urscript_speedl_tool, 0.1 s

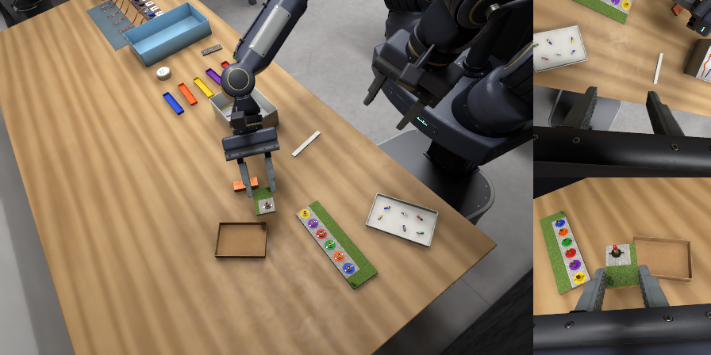R -93 603 367, 13 63 -76, -99 1 -16, 39. L 147 445 412, -27 96 10, -71 -27 65, 59. Camera 691, -11 83 54, 99 13 0

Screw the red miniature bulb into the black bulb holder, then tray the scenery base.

speedl(in_tool([0.028, 0.133, 0.127, -0.37, 0.04, 0.31]), a=5) # right
rq_move(187) # right
speedl(in_tool([-0.019, -0.071, -0.109, -0.12, 0.03, -0.49]), a=5) # left
rq_move(118) # left
